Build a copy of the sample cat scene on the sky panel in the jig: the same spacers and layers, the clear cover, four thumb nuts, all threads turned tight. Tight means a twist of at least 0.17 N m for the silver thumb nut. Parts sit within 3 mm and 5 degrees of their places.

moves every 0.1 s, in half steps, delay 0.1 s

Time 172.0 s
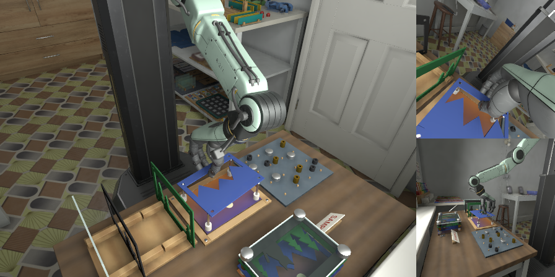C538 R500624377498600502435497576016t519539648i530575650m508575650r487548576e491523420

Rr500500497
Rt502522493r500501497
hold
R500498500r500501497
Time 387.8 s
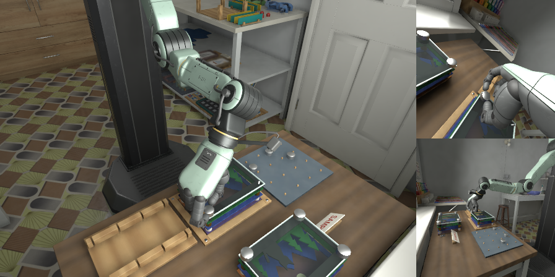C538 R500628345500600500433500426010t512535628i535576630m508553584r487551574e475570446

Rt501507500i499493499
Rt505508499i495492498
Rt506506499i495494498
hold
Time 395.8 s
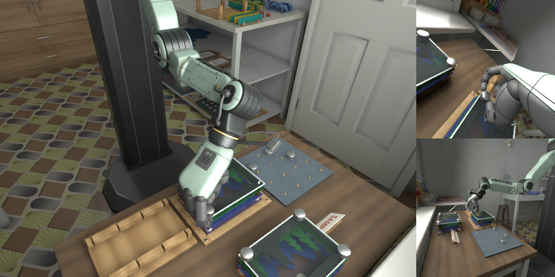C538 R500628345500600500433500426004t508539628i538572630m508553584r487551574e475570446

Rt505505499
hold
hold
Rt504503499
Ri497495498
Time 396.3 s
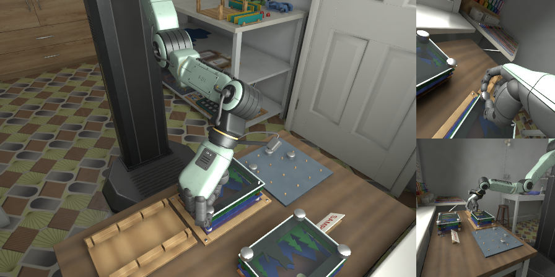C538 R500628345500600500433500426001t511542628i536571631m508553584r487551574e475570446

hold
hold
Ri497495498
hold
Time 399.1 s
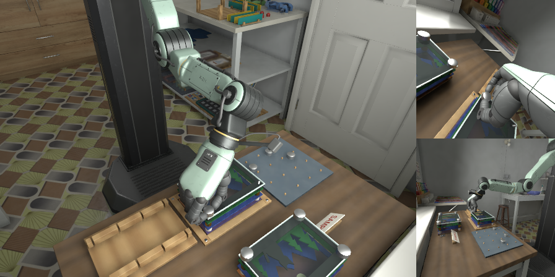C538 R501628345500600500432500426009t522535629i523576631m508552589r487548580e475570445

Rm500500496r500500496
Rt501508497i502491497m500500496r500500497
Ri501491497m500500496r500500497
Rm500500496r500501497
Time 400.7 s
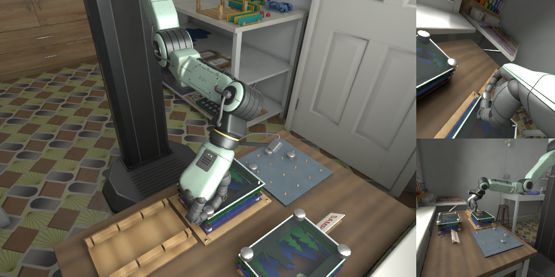C538 R500628345500600500432500426009t522536628i524575631m508554576r487552568e475570445

Rt496498500i504504500m500500503r500499503
Rt491500500i509500500m500500503
Rt487502500i512496500m500500503r500500502
Rt488504500i510494500r500500502
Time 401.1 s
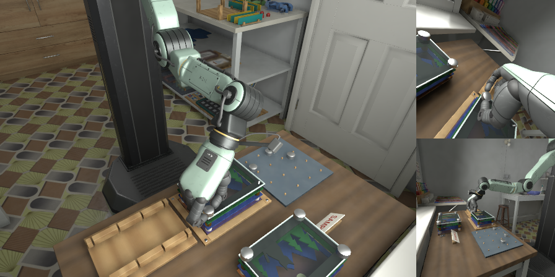C538 R501628345500600500433500426013t518534628i528579631m508554580r487550571e475570445

Rt495506500i505494500m500500502
Rt503509499i498491498
Rt508511497i494489496r500500501
Rt509509497i494491496m500500501
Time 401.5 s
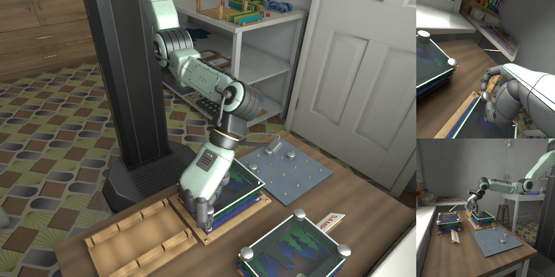C538 R501628345500600500433500426003t508540628i537571630m508554582r487550573e475570445

Rr500500501
Rt508507497i494493496
Rt509507497i494493496r500500501
Rt510508496i494493495
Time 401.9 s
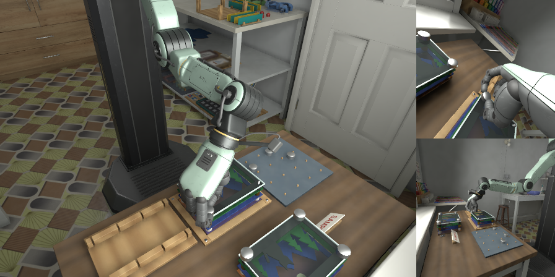C538 R501628345500600500433500426002t511540629i535570631m508554583r487550574e475570445

Rt510509495i495493495m500500501
Rt509509495i495492495
Rt508510495i495491495
Rt507510495
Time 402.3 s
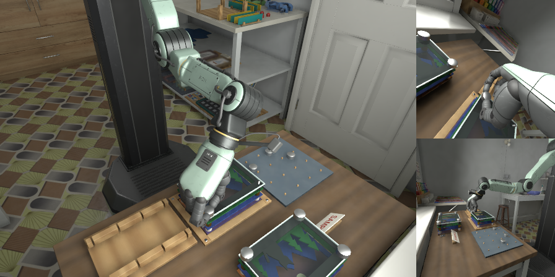C538 R500628345500600500433500426007t518537629i529574631m508554584r487550575e475570445

Rt502500499i497500499
Rt501499500i500503500
Rt500497500i500505500
Rt498498499i502503500
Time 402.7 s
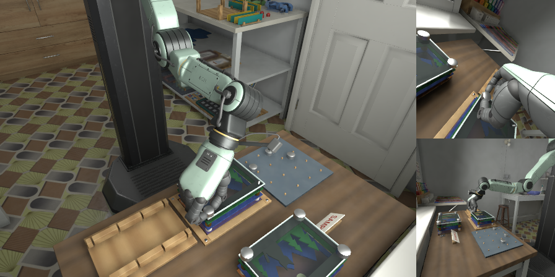C538 R500628345500600500433500426010t522536629i523576631m508554584r487550575e475570445

Rt493499499i507500500
Rt488502500i511497500
Rt487504500i512494499
Rt492505500i507494499
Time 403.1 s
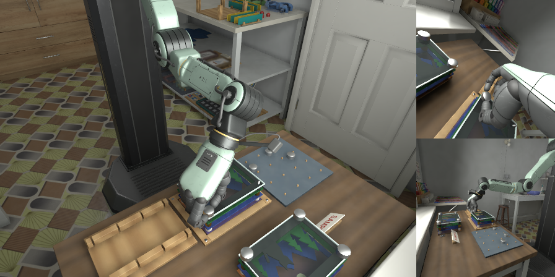C538 R501628345500600500433500426012t515534628i531578631m508554584r487550575e475570445

Rt500508499i501492499
Rt506511498i495490497
Rt508511497i493490496
Rt509508498
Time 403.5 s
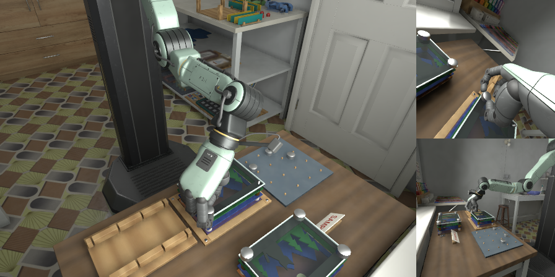C538 R501628345500600500433500426001t509541628i536569630m508554584r487550575e475570445

R498500499t509507497i495493496
Rt509507497i495493496
Rt509508496
Rt509508495i494493495
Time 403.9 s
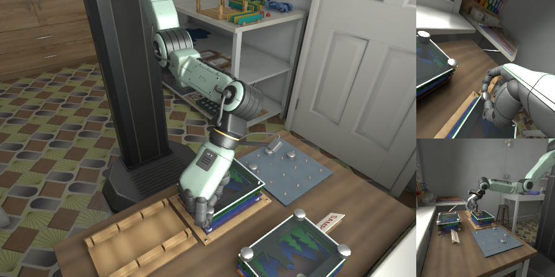C538 R501628345500600500433500426004t512539629i534571631m508554584r487550575e475570445

Rt510509495
Rt510509495i495492495
Ri496491495
Rt507511495
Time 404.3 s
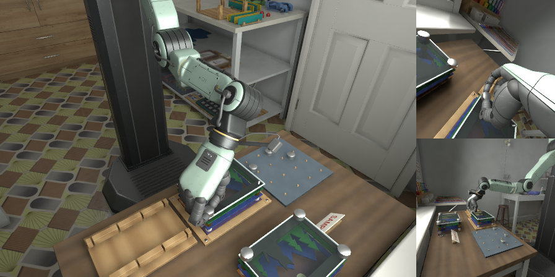C538 R500628345500600500433500426007t519537629i528574631m508554584r487550575e475570445

Rt501499499i498501499
Rt500498499i500504500
Rt499498499i501505500
Rt495499500i505502500
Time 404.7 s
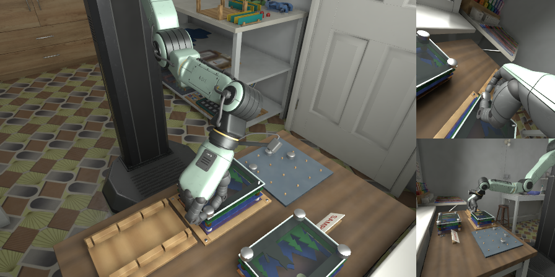C538 R500628345500600500433500426011t523535629i524576631m508554584r487550575e475570445

Rt489501500i510499500
Rt486503500i512495500
Rt489504500i509494500
Rt497506500i503493499
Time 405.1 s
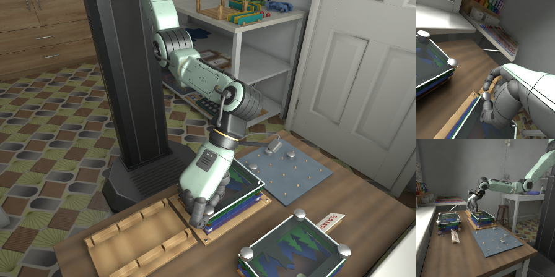C538 R500628345500600500433500426011t512535628i534577631m508554584r487550575e475570445

Rt504509498i497491497
Rt508512497i494489496
Rt509508498
Ri495493497
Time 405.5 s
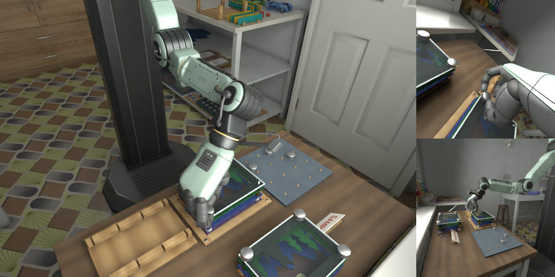C538 R500628345500600500432500426001t509541628i536570630m508554584r487550575e475570445

Rt509507497i494493496
Rt509507496i494493495
Rt510508495i494493495
Rt510509495i494492495
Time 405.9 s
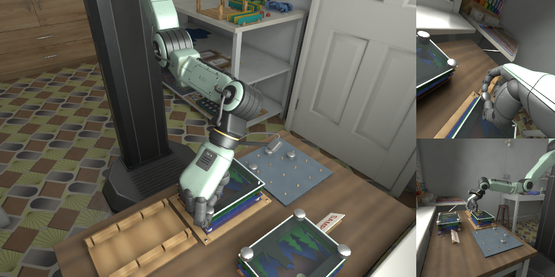C538 R500628345500600499433500426004t513539629i533571631m508554584r487550575e475570445

Rt509510495i494492495
Rt509510495
Ri498490495
Rt501499499i498500499
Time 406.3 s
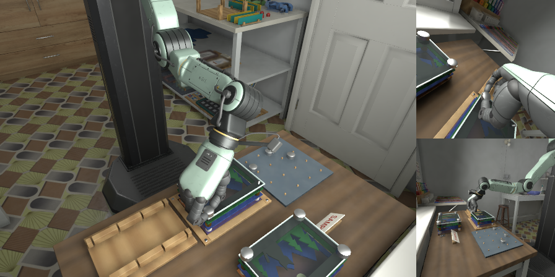C538 R500628345500600499433500426008t521537629i525575631m508554584r487550575e475570446

Rt500498499i499503499
Rt500498500i500505500
Rt497499500i503503500
Rt492500500i508500500
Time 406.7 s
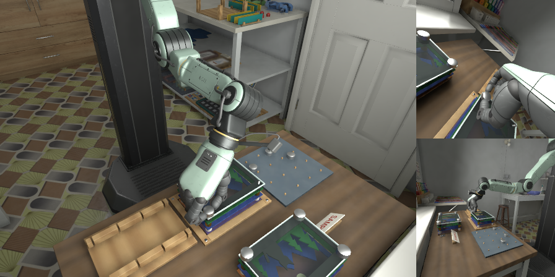C538 R500628345500600500433500426012t522535628i524578630m508554584r487550575e475570445

Rt487502500i512496500
Rt488504500i512494500
Rt493505500i506494500
Rt501508499i499492498
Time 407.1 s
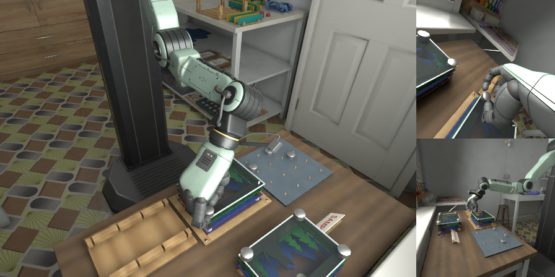C538 R500628345500600500433500426009t510536629i536575631m508554584r487550575e475570445

Rt507511497i494490496
Rt508511497i494490496
Rt509508498i495493497
Rt509507497i495493496
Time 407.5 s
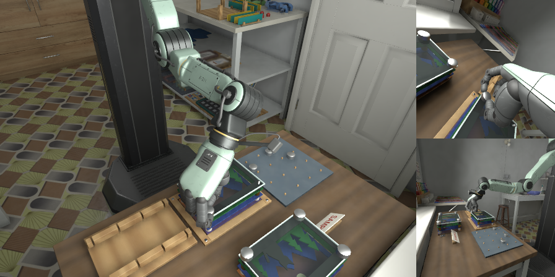C538 R501628345500600500433500426001t510541629i536570630m508554584r487550575e475570445

Rt509507496i494493495
Rt510507495i494493495
Rt510508495i494493495
Rt509509495i494492495
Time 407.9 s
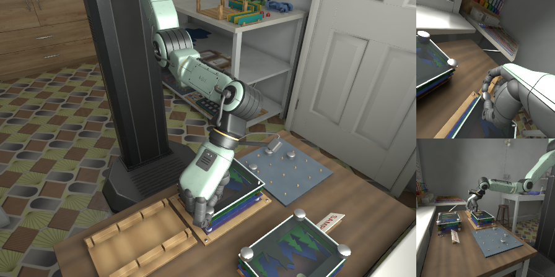C538 R500628345500600499433500426005t514538629i533572631m508554584r487550575e475570445

Rt508510495i495491495
Rt507510495i496490495
Ri499490496
Rt501499500i499502500
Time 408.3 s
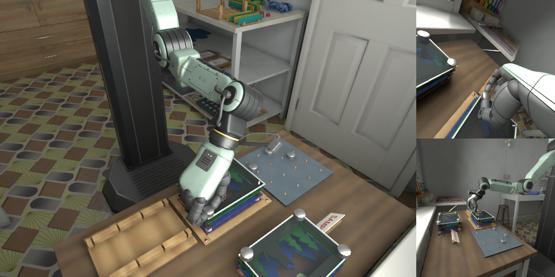C538 R500628345500600499433500426008t522537629i525575631m508554584r487550575e475570445

Rt500497500i500505500
Rt499498500i502504500
Rt494499499i506502500
Rt489501500i511498500
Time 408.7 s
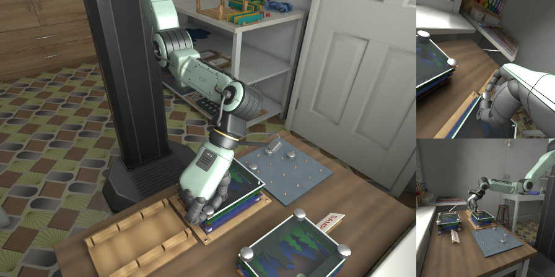C538 R500628345500600500433500426013t522534629i524579631m508554584r487550575e475570445

Rt486503500i512495500
Rt490505500i508494500
Rt498507499i502493499
Rt505510498i495490497
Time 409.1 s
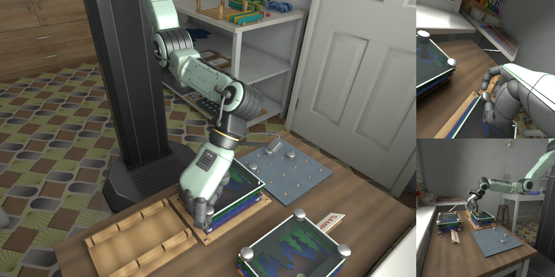C538 R500628345500600500433500426008t508537629i538574631m508554584r487550575e475570445

Rt508512497i493489496
Rt509508498
Ri495493496
Rt509507496
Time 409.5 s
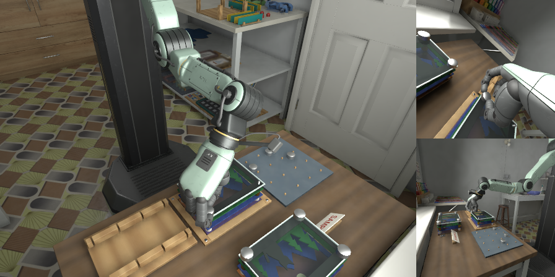C538 R501628345500600500433500426001t510541629i535570631m508554584r487550575e475570445

Rt509507496i494493495
Rt510508496
Rt510508496i494492495
Rt510509495
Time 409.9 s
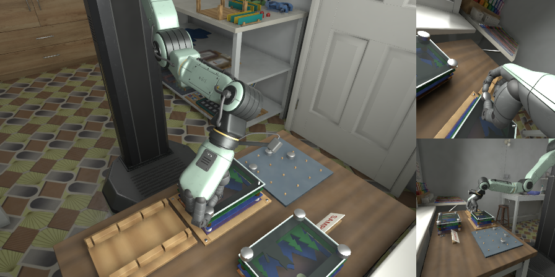C538 R500628345500600500433500426006t514538629i531573632m508554584r487550575e475570445

Rt509510495i496491495
hold
Rt502499499i497501499
Rt501498499i499504499
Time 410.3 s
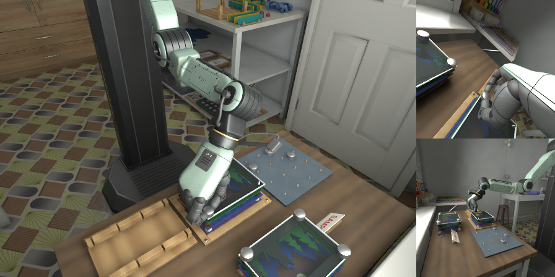C538 R500628345500600500433500426008t521537629i525574631m508554584r487550575e475570445

Rt501497500i500505500
Rt497499500i504502500
Rt491500500i509499500
Rt487503500i512496500
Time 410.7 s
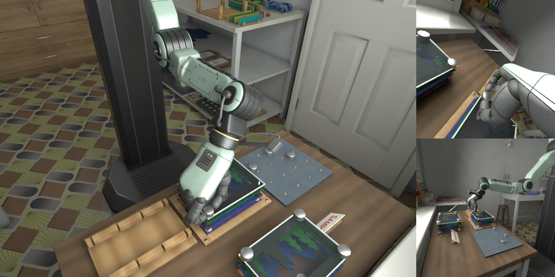C538 R500628345500600500433500426013t521534629i525579631m508554584r487550575e475570445

Rt488504500i511495500
Rt495506499i505494499
Rt503509499i498491498
Rt507511497i493489496
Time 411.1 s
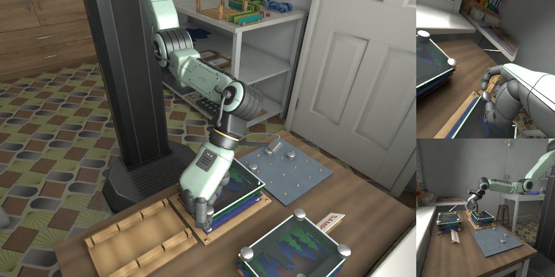C538 R500628345500600500433500426006t507538628i538574631m508554584r487550575e475570445

Rt509508498
hold
Rt509507497i495493496
Rt509507497
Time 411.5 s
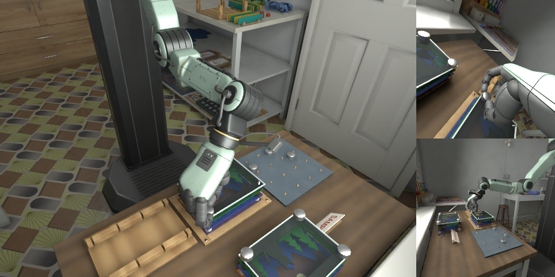C538 R501628345500600500433500426001t510541629i535570631m508554584r487550575e475570445

Rt510507496i494493495
Rt511508496i494493495
Rt511508495i494492495
Rt510509495
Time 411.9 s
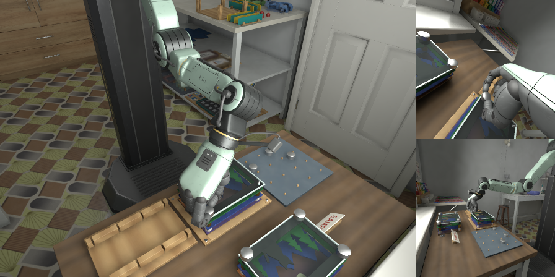C538 R500628345500600500433500426006t514538629i530573631m508554584r487550575e475570445

Rt509510495i497491495
Rt504499500i497500500
Rt503498500i498502500
Rt502497500i500504500
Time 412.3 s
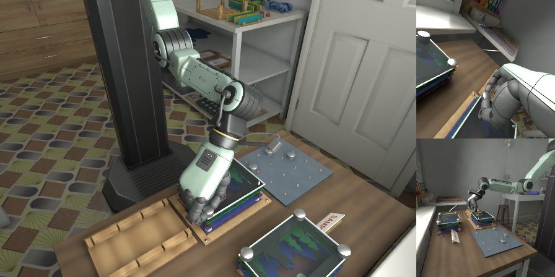C538 R500628345500600500433500426008t520537629i524575631m508554584r487550575e475570445

Rt499498499i502503499
Rt493499500i507501500
Rt488501500i511497500
Rt487504500i512495500
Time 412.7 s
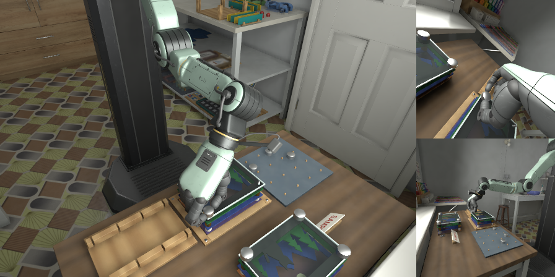C538 R500628345500600500433500426013t519534628i527579631m508554584r487550575e475570445

Rt492505500i507494499
Rt500508499i501492498
Rt506511498i495490497
Rt508511497i493489496
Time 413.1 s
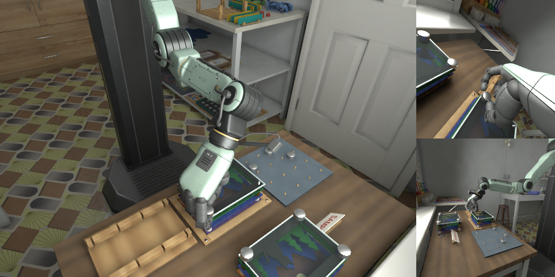C538 R500628345500600500433500426004t508539628i538572630m508554584r487550575e475570445

Rt509508498i495493497
Rt509507497i495493496
Rt510507497i495493496
Rt510507496i494493495
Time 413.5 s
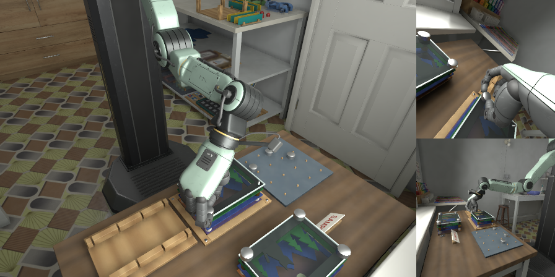C538 R501628345500600500433500426001t510541629i535570631m508554584r487550575e475570445

Rt511507496i494493495
Rt511508496i494493495
Rt509508496i495492495
Rt507508496i496492495
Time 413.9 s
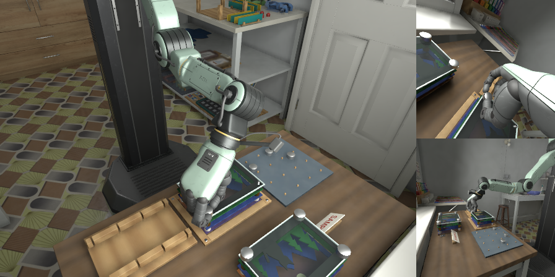C538 R501628344500600499433500426005t518539628i529573631m508554584r487550575e476570445

R492502506502502501500i498492496
Rt502497500i498503500
Rt501496500i499506500
Ri500507500
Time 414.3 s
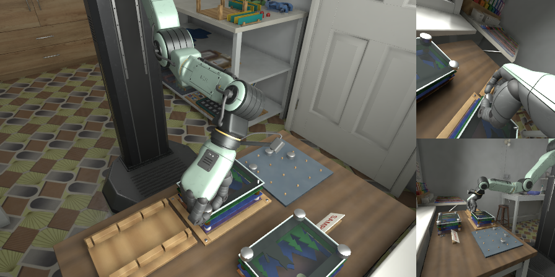C538 R501627344500600500433500426006t522538628i525573630m508554584r487550575e476569445

Rt495498500i504503500
Rt489500500i509499500
Rt486503500i512495500
Rt489504500i509494500
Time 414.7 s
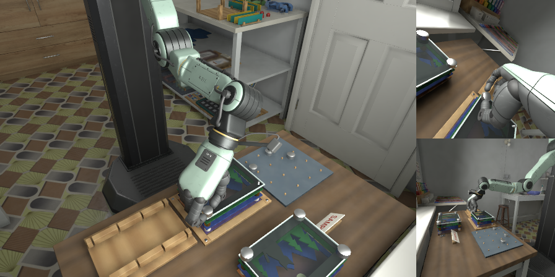C538 R500628345500600500432500426012t518535628i529579630m508554584r487550575e475570445

Rt496506500i503493500
Rt504509499i497491498
Rt508512497i494489496
Rt509508498
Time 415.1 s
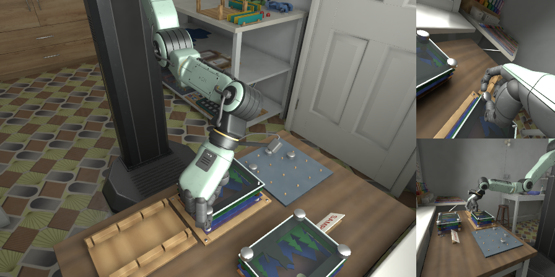C538 R500628345500600500432500426002t508540628i536570630m508554584r487550575e475569445

hold
Rt509507497i495493496
Rt510507496i494494495
Ri493494495
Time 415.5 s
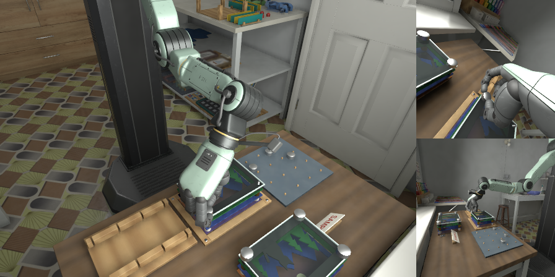C538 R500628345500600500432500426002t511541629i535570631m508554584r487550575e475570445

Rt511507496i494493495
Rt510508496i495493495
Rt508508496i496492495
hold
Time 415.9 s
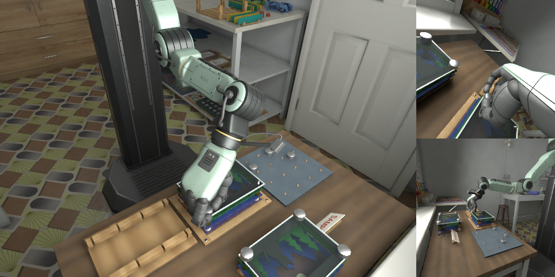C538 R502628344500600500433500426004t521539628i528572631m508554584r487550575e476569445

Rt501497500i496503500
Rt499495500i498507501
Rt499493501i499509502
Rt496496501i502505501
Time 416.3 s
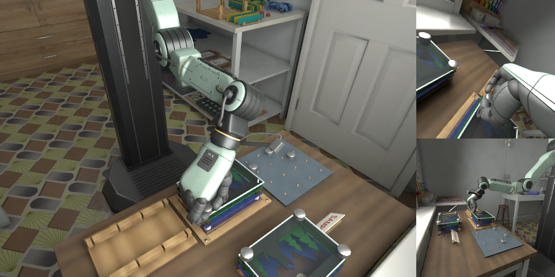C538 R501628344500600500432500426009t523536628i524576630m508554584r487550575e476569445

Rt491499500i508500500
Rt487502500i512496500
Rt487504500i511494500
Rt494505500i506494499
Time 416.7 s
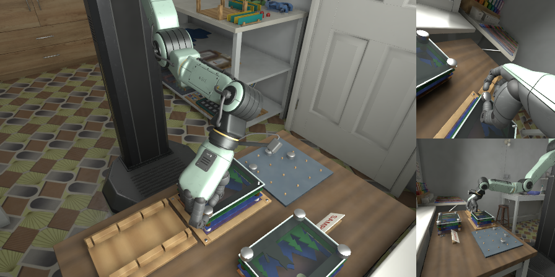C538 R500628345500600500432500426011t512535628i534577631m508554584r487550575e475569445

Rt501508499i499492498
Rt507511498i494490497
Rt508511497i494490496
Rt508508498i495493497
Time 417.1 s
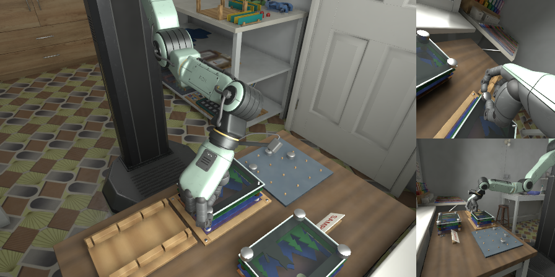C538 R500628345500600500432500426001t510541628i535569630m508554584r487550575e475570445

Rt508507497
Rt509507497i494493496
Rt510507496i494493495
Rt511507496i494494495
Rt511508496i495493495
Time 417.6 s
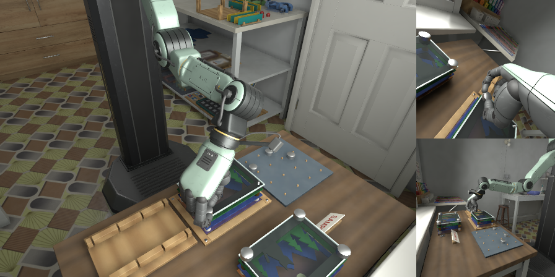C538 R501628345500600500433500426003t513540629i532571631m508554584r487550575e476569445

Rt509508496i496492495
Ri496492496
Rt505508497
Rt501496500i497505500
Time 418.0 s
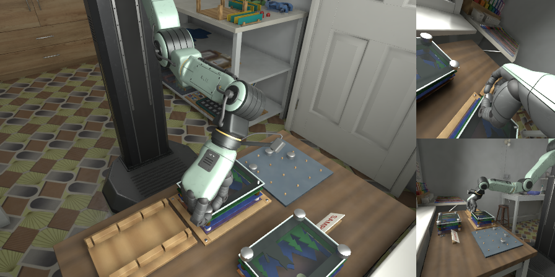C538 R502627344500600500433500426004t521539628i526572631m508554584r487550575e476569445

Rt498493501i499509501
Rt496493501i501509502
Rt493497501i506503501
Rt489501500i511498500
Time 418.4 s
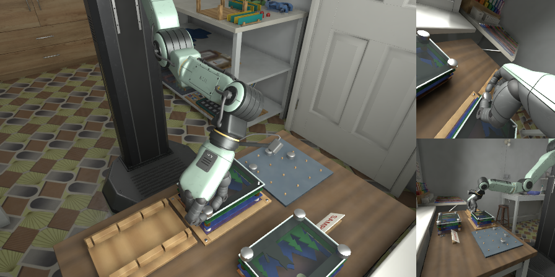C538 R500628345500600500432500426012t523535628i524579630m508554584r487550575e475569445

Rt486503500i512495500
Rt490505500i508494500
Rt498507499i502493499
Rt505510498i495490497
